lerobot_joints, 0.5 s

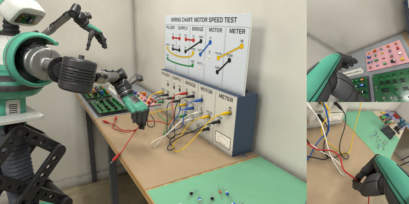R joints 98 97 -108 134 46 -99 131, 333 -445 91, 8 0 -100, 0 -100 0, 0, tips 13 41 124, 17 49 125, 6 45 63, -10 42 56, -22 42 51. L joints 98 40 -61 108 65 -101 58, 512 113 354, 0 0 -100, -100 0 0, 96, tips 15 12 123, 21 -106 124, 4 -106 125, -13 -107 122, -28 -104 102. Torso joints 252. Base. Camera -320 -1164 510, 67 67 -31, 70 -71 -1
{"right_j1.pos": 97.6, "right_j2.pos": 97.2, "right_j3.pos": -108.4, "right_j4.pos": 134.0, "right_j5.pos": 46.4, "right_j6.pos": -98.6, "right_j7.pos": 130.9, "right_grip.pos": 0, "right_thumb_x.pos": 13.1, "right_thumb_y.pos": 41.2, "right_thumb_z.pos": 124.3, "right_index_x.pos": 17.4, "right_index_y.pos": 49.2, "right_index_z.pos": 125.0, "right_middle_x.pos": 6.4, "right_middle_y.pos": 45.2, "right_middle_z.pos": 62.6, "right_ring_x.pos": -10.5, "right_ring_y.pos": 42.5, "right_ring_z.pos": 55.9, "right_little_x.pos": -21.9, "right_little_y.pos": 42.2, "right_little_z.pos": 51.0, "left_j1.pos": 97.9, "left_j2.pos": 40.1, "left_j3.pos": -61.0, "left_j4.pos": 107.6, "left_j5.pos": 65.4, "left_j6.pos": -101.1, "left_j7.pos": 58.2, "left_grip.pos": 100, "left_thumb_x.pos": 15.1, "left_thumb_y.pos": 12.0, "left_thumb_z.pos": 123.1, "left_index_x.pos": 21.1, "left_index_y.pos": -105.7, "left_index_z.pos": 124.2, "left_middle_x.pos": 4.0, "left_middle_y.pos": -106.2, "left_middle_z.pos": 125.3, "left_ring_x.pos": -12.5, "left_ring_y.pos": -106.9, "left_ring_z.pos": 121.6, "left_little_x.pos": -28.1, "left_little_y.pos": -104.4, "left_little_z.pos": 102.2, "t1.pos": 251.7, "forward.pos": 0.0, "left.pos": 0.0, "turn_left.pos": 0.0}

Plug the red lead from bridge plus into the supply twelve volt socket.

{"right_j1.pos": 97.3, "right_j2.pos": 86.7, "right_j3.pos": -108.0, "right_j4.pos": 126.4, "right_j5.pos": 47.8, "right_j6.pos": -95.7, "right_j7.pos": 129.9, "right_grip.pos": 0, "right_thumb_x.pos": 17.7, "right_thumb_y.pos": 63.1, "right_thumb_z.pos": 115.4, "right_index_x.pos": 20.8, "right_index_y.pos": 28.5, "right_index_z.pos": 115.2, "right_middle_x.pos": 6.4, "right_middle_y.pos": 44.5, "right_middle_z.pos": 62.8, "right_ring_x.pos": -10.7, "right_ring_y.pos": 42.6, "right_ring_z.pos": 55.8, "right_little_x.pos": -21.5, "right_little_y.pos": 42.1, "right_little_z.pos": 51.0, "left_j1.pos": 97.4, "left_j2.pos": 40.3, "left_j3.pos": -61.3, "left_j4.pos": 107.8, "left_j5.pos": 65.2, "left_j6.pos": -100.7, "left_j7.pos": 58.3, "left_grip.pos": 100, "left_thumb_x.pos": 15.1, "left_thumb_y.pos": 12.0, "left_thumb_z.pos": 123.1, "left_index_x.pos": 21.1, "left_index_y.pos": -105.7, "left_index_z.pos": 124.2, "left_middle_x.pos": 4.0, "left_middle_y.pos": -106.2, "left_middle_z.pos": 125.3, "left_ring_x.pos": -12.5, "left_ring_y.pos": -106.9, "left_ring_z.pos": 121.6, "left_little_x.pos": -28.1, "left_little_y.pos": -104.4, "left_little_z.pos": 102.2, "t1.pos": 254.9, "forward.pos": 0.0, "left.pos": 0.0, "turn_left.pos": 0.0}
